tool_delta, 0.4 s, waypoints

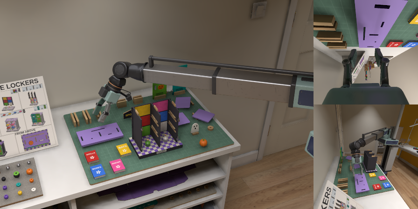R -234 994 1354, -47 84 -27, 48 -1 -87, 50. Base. Camera 1095, 1 57 82, 100 -1 0

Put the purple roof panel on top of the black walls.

R526494556508495509500
